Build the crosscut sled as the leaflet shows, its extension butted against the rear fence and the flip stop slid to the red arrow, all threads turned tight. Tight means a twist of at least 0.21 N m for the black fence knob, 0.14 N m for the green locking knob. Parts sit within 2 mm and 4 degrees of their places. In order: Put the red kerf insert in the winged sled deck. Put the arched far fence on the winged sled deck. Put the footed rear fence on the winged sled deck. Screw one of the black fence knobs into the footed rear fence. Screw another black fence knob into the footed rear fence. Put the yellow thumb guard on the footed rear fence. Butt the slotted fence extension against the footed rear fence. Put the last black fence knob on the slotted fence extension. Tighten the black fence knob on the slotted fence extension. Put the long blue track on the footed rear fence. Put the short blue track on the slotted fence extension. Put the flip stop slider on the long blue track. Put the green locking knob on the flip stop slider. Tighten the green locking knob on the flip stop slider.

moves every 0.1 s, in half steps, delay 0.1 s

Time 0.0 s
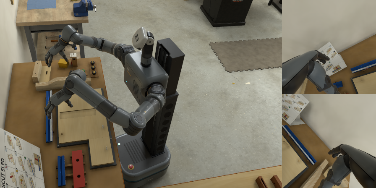C546 R391805597501600500411501455096t517487622i529606624m506607625r482607621e457813663 L420779479500600500589500545096t517513622i529394623m506393625r482393621e515763448

hold
R500494500 L500494500
R500480500e500482500 L500480500e500482500
R500464500e500464500 L500464500e500464500
R502454499e500456500 L502454499e500456500
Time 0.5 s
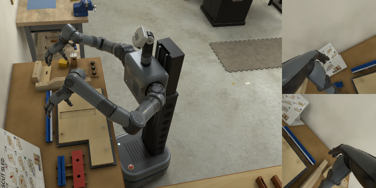C546 R391802597501600500411501455096t517487622i529606624m506607625r482607621e457811663 L420776479500600500589500545096t517513622i529394623m506393625r482393621e515762448

R503450501e497454499 L502450499e500454500
R500452500e498454501 L500452500e498454501
R500462500e503460501 L500462500e500460500
R500478500e505472502 L500478500e503470496
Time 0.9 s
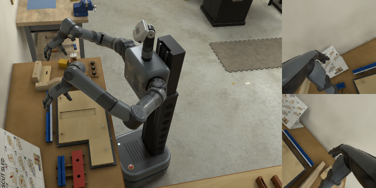C546 R391791597501600500411501455096t517487622i529606624m506607625r482607621e457801663 L420765479500600500589500545096t517513622i529394623m506393625r482393621e515752449

R500492500
hold
hold
hold
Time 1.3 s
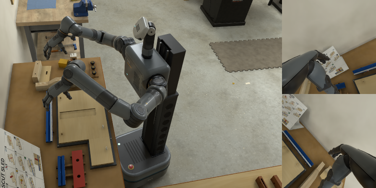C546 R392790597501600500411501455096t517487622i529606623m506607625r482607621e457797663 L420764479500600500589500545096t517513622i529394623m506393625r482393621e515748448

hold
hold
Lr501507501
Lr503532498
Lr505561475
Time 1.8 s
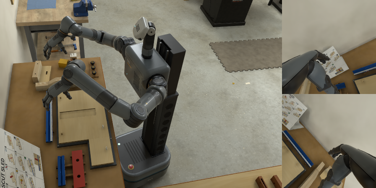C546 R391789598501600500411501455096t517487622i529606623m506607625r482607621e457797663 L420764479500600500589500545096t517513622i529394623m506393625r482398622e515748448

Lr504557450
Lr502532453
hold
Lr500501492
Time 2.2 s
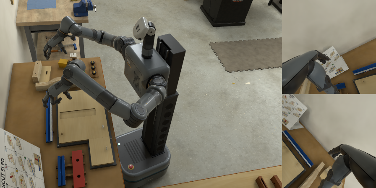C546 R391789598501600500411501455096t517487622i529606624m506607625r482607621e457797663 L420764479500600500589500545096t517513622i529394623m506393625r487460574e515748448

Lr500500495
Lr500499496
L498500505503500501500
L491504513509502505500
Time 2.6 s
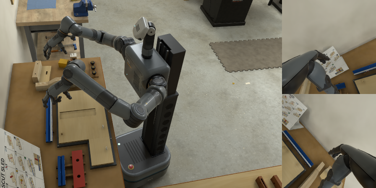C546 R391789597501600500411501455096t517487622i529606623m506607625r482607621e457797663 L420764479499600500589500545096t517513622i529394623m506393625r487460567e515748448

L484510523513502509500
L478512533519502511500
L473514542528502513500
L469512550536502516500
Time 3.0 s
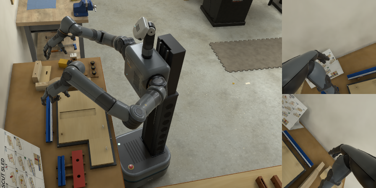C546 R391789597501600500411501455096t517487622i529606623m506607625r482607621e457797663 L416766486493599513590501543096t517513622i529394623m506393625r487460567e514751448

L466512558543502520500e496532495
L467506565550500521500e497536495
L467498571559498521500e494546496
L469488570568496521500e495548498
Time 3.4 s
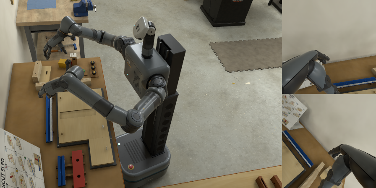C546 R391789597501600500411501455096t517487622i529606624m506607625r482607621e457797663 L408767500480587545590498543096t517513622i529394623m506393625r487460567e512758447

L471476565577494521500e500558496
L473462555585492519500e500566500
L480448543596490516500e504566500
L493434523611488509500e514566498
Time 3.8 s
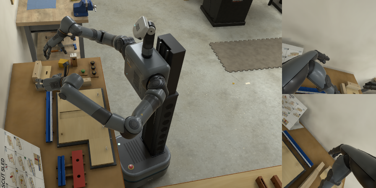C546 R391789598501600500411501455096t517487622i529606623m506607625r482607621e458797663 L401759515467543584589485542096t517513622i529394623m506393625r487460567e511770447

L508420498630488498500e521570499
L521414470641492484500e531562496
L528424447642498472500e535548494
L525442428638504465500e537540493
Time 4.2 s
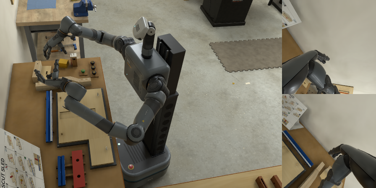C546 R391789598501600500411501455096t517487622i529606623m506607625r482607621e457797663 L403739512459458581583447514096t517513622i529394623m506393625r487460567e516783446

L519464414636506459500e538538495
L509490403637506457500e539538497
L504516396634506456500
L500546398631506453500
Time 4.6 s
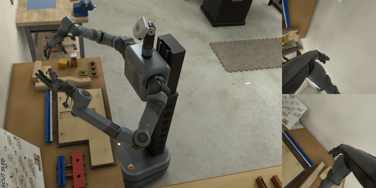C546 R391789598501600500411501455096t517487622i529606623m506607625r482607621e457797663 L406732490439422514563442448096t517513622i529394623m506393625r487460567e524791445

L499572405631504453500
L501594418628502452500e538530502
L503612432623498450500e539530503
L510628442619494448500e539524503
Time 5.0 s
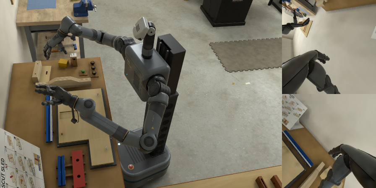C546 R391789597501600500411501455096t517487622i529606623m506607625r482607621e457797663 L405751468416467456548496412096t517513622i529394623m506393625r487460567e533797444

L520642448615486447500e539520503
L531652443610474447500e538522506
L543656437603462446500
L553650439590458448500
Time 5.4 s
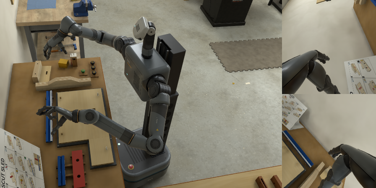C546 R391789598501600500411501455096t517487622i529606623m506607625r482607621e457797663 L410786454426545450567542439096t517513622i529394623m506393625r487460567e542802445

L561638446576456450500
L565620456563458455500e527518509
L568604465553460459500e522518509
L565588478544466463500e521514508
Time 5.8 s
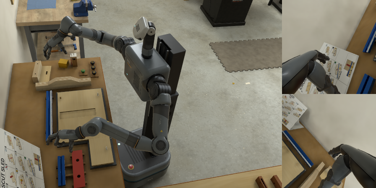C546 R391789597501600500411501455096t517487622i529606623m506607625r482607621e457797663 L425817444465589471594533489096t517513622i529394623m506393625r487460567e550806447

L560572487538470468500e519510507
L552558493532474474500e514508507
L542544495523480478500e511506504
L532532498516486483500e508504503
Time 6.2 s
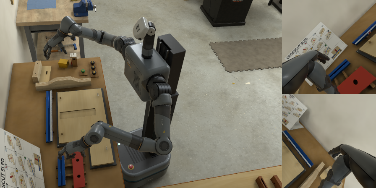C546 R391789597501600500411501455096t517487622i529606623m506607625r482607621e457797663 L439833442490599493598511516096t517513622i529394623m506393625r487460567e555809449

L521518499510492489500
L509508500506496495500
L503504501
hold
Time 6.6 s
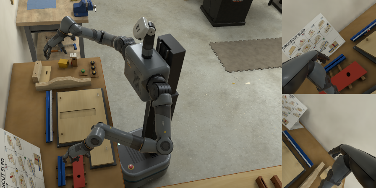C546 R391789597501600500411501455096t517487622i529606623m506607625r482607621e457797663 L443837442497600500597502522096t517513622i529394623m506393625r487460567e556810449

hold
L500498500
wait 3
L500498500
hold
hold
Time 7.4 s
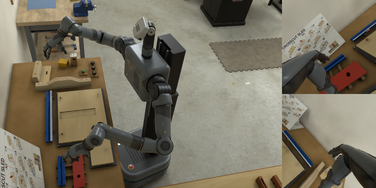C546 R391789597501600500411501455096t517487622i529606623m506607625r482607621e457797663 L443836442497600500597502522096t517513622i529394623m506393625r487460567e556810449

hold
R515506504494482510500 L502522499t500495501i500504501m500505500
R531512509486466522500 L502542499499500498500t500490502i499510501m500511500
R536514514482460527500 L501546502t500488502i499508501m500512500
R533512513479456526500 L500538500t500495501i500505500m500505500
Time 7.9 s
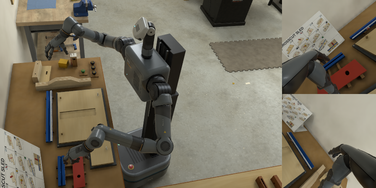C546 R394791598493600495418491444096t517487622i529606623m506607625r482607621e463805664 L443841442498600500597502522094t517509623i529399625m506398625r487460567e556811450

R530516512476456525500 L500524500i500503500m500503500
R528518511473456522500
R527518514471454518500
R527520514470454516500 L500500500t500499499
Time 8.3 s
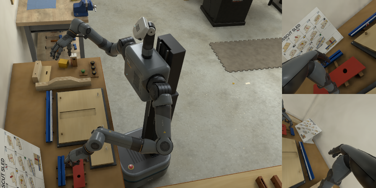C546 R401794600479594472444465425096t517487622i529606623m506607625r482607621e478822659 L443847442498600499598502522081t517503625i528405625m506405625r487460567e557813451

R528524513469454515500
R531528514469456510500 L500500500t500496501i500503500m500503500r500500499
R540536514472460507500 Lt500499500i500501500m500501500r500501500
R550546516478468504500 Lt500496500i500502500m500502500r500500499
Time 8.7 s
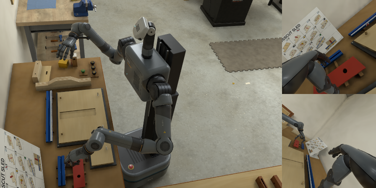C546 R407798602481583447473444422096t517487622i529606623m506607625r482607621e485831651 L443847442498600499598502522080t517502624i528406625m506406625r487460567e557813451

R552552515488482499500 Lt500492501i500503501m500503500r500500498
R548552512496492497500 Lt500502500i500499500m500499500r500500501
R535548508 Lt500503499r500500501
R518538505
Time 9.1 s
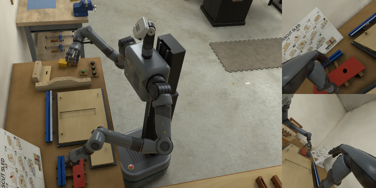C546 R417807605489574434489433427096t517487622i529606623m506607625r482607621e496836645 L443847442498600499598502522071t517496625i528409625m506409625r487460565e557813451

R507522501
hold
hold
hold
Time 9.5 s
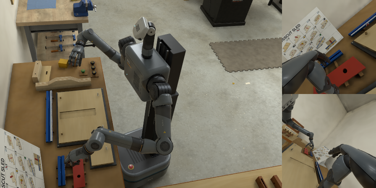C546 R421814605490574434489433427096t517487622i529606623m506607625r482607621e501837644 L443847442498600499598502522078t517501623i528406625m506406625r487460567e557813451

hold
L499516494
L498534486499502503500
L498542487
L498542492500502500500
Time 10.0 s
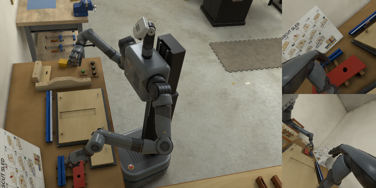C546 R421814605491574434489433427096t517487622i529606623m506607625r482607621e501837644 L443850441498600499598503522078t517501623i528406625m506406625r487460567e557814452

L500536496
L499528498
L500516500
R500500500
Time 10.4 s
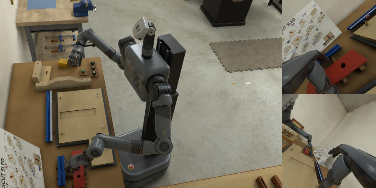C546 R421814605491574434489433426096t517487622i529606623m506607625r482607621e501837644 L443858439498600499598502521078t517501623i528406625m506406625r487460567e557816454

hold
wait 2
Lt500493500i500505500m500506500
Lt500487500i499511500m500511500
Lt500487500i499511500m500512500
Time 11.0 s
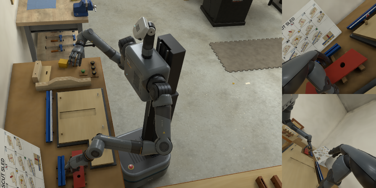C546 R421814605491574434489433427096t517487622i529606623m506607625r482607621e501837644 L442859439498600499598502521072t517497623i528409625m506409625r487460567e557816454

Lt500495500i500501500m500502500
Lt501486499i500506500m500506499r500500498
Lt501475497i499511499m500511498r500500497
Lt502471495i499515499m500515497
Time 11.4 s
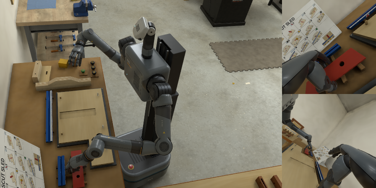C546 R421814605491574434489433427096t517487622i529606623m506607625r482607621e501837644 L443859439498600499598502521055t517488623i527416625m506416624r487460566e557816454

Lt501475496i499513499m500513498r500500497
Lt502477496r500500497
Lt501480497i499511499m500511498
Lt502483497i499509499m500509498r500500497
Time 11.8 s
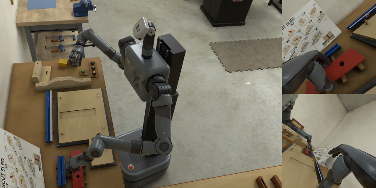C546 R421814605491574434489433427096t517487622i529606623m506607625r482607621e501837644 L442859439498600499598502521053t517487624i527417625m506417625r487460561e557816454

Lt501485498i499508499
Lt501487499i500507500m500507499r500499497
L500490500500502500500t501488499i500505500m500506499
L501472502t501489499r500499498
L498456519498514501500r500499498
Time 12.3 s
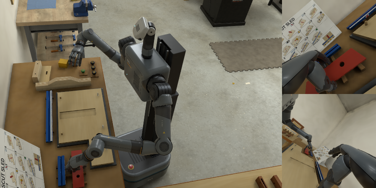C546 R421814605491574434489433426096t517487622i529606623m506607625r482607621e501837644 L443857439498600499598502520054t516488623i527417625m506417624r487459558e557816453

L494448547498536501500t501488499r500499499
L489450574497550499500t501487499i500506500r500499499
L485460598496556500500
L485472612496556500500
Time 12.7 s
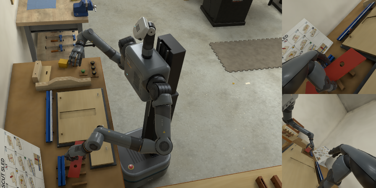C546 R421814605491574434490433426096t517487622i529606623m506607625r482607621e501837644 L441848449497600498600503497054t517488623i527417625m506417624r487458557e556811450

L485478616498556501500
L484484619498556501500t502487499
L483488617498554501500
L484490619499554503500
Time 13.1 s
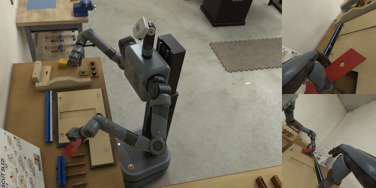C546 R421814605490574434489433426096t517487622i529606623m506607625r482607621e501837644 L437843477495600496587502451054t517488624i527417625m506417624r486457556e548810449

L483492617499552503500m500507499
L483496617499552503500
L484498619499552503500
L486500613499550503500
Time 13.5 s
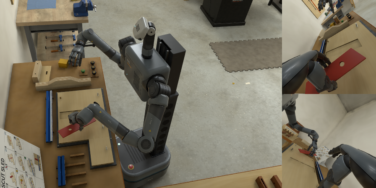C546 R421814605490574434489433426096t517487622i529606623m506607625r482607621e501837644 L434842504492600497560503420054t517488624i527417625m506417624r486457556e533811452

L485504607499546503500
L486506595499540503500
L490508580499536503500
L494512561501526502500
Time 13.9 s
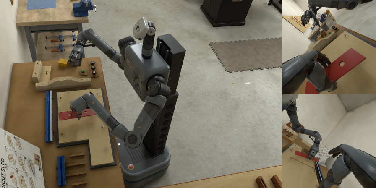C546 R421814605490574434489433426096t517487622i529606623m506607625r482607621e501837644 L431843524490600499533502406054t518488624i527417625m506417624r486457556e517812459

L495516545501514502500
L497512526501506502500t500486498
L500506509
hold
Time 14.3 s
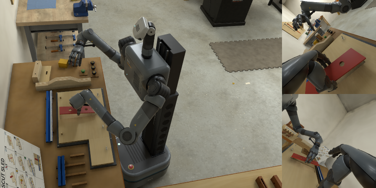C546 R421814605491574434489433426096t517487622i529606623m506607625r482607621e501837644 L429846535489599500520502402054t517488623i527417625m506417624r486457556e511812464

hold
L500498500
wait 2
L496514502
L491528504
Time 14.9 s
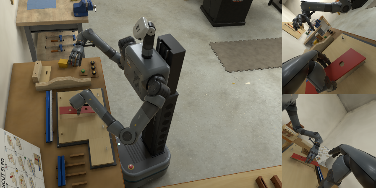C546 R421814605491574434489433427096t517487622i529606623m506607625r482607621e501837644 L429846535489599500520503402054t517488623i527417625m506417624r486457556e511813464

L489530505503500501500t501487499
L491526504
L497514504
hold
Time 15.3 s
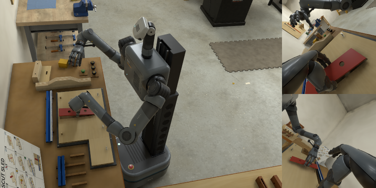C546 R421814605491574434489433427096t517487622i529606623m506607625r482607621e501837644 L427852536489599502520504402054t517488623i527417625m506417624r486457556e511814466

hold
hold
hold
L500500500
L500502500499500498500
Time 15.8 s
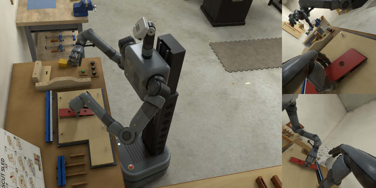C546 R421814605491574434489433427096t517487622i529606623m506607625r482607621e501837644 L427853536489599502520504402054t517488623i527417625m506417624r486457556e511815467

L501502502
L501502502
L502504499
L502504499500498500500
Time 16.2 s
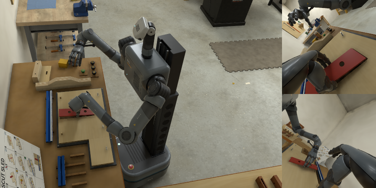C546 R421814605491574434489433427096t517487622i529606623m506607625r482607621e501837644 L427853536489599501520503402054t517488623i527417625m506417624r486457556e510815467

hold
L500500500
L500502500500502500500
hold
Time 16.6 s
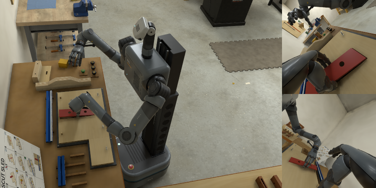C546 R421814605491574434489433427096t517487622i529606623m506607625r482607621e501837644 L427854536489599501521503402054t517488623i527417625m506417624r486457556e511815467

L500502500
L500502500
L500504500
L500506500
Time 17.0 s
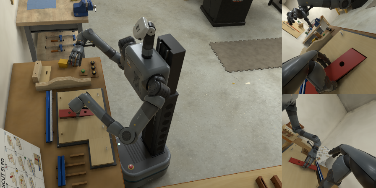C546 R421814605491574434489433427096t517487622i529606623m506607625r482607621e501837644 L427855536489599501520503402054t517488623i527417625m506417624r486457556e511815467

hold
L500500500
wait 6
L503498501
L505498502
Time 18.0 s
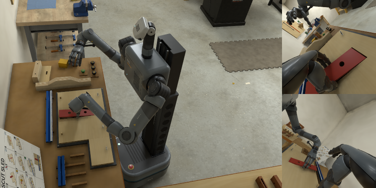C546 R421814605491574434489433427096t517487622i529606623m506607625r482607621e501837644 L427855536490599501520503402054t517488623i527417625m506417624r486457556e511815467

L507498501
L507500501
hold
L500500500
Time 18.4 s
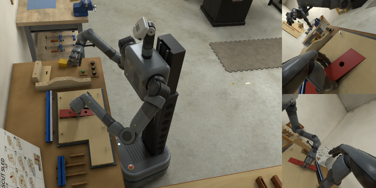C546 R421814605491574434489433427096t517487622i529606623m506607625r482607621e501837644 L428855537489599501520503402054t516488623i527417625m506417624r486457556e511815467

L500498500
hold
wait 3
Lt501493500i500503500m500503500
Lt500499500i500500501m500501500
